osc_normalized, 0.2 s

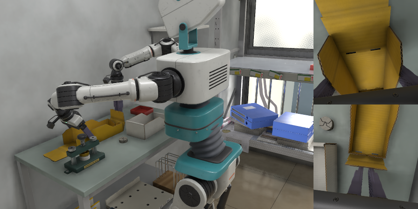R 505 -3 943, 0 5 -100, 100 -8 0, 14. L 521 217 876, -4 -50 -87, 100 -8 0, 115. Base. Camera -531 1041 1476, 57 -76 -32, -81 -59 -4

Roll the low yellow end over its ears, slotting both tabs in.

[0.007, 0.120, 0.009, -0.055, -0.002, -0.001, 0.77, 0.000, 0.000, 0.000, 0.000, 0.000, 0.000, -0.71, 0.000, 0.000, 0.000]
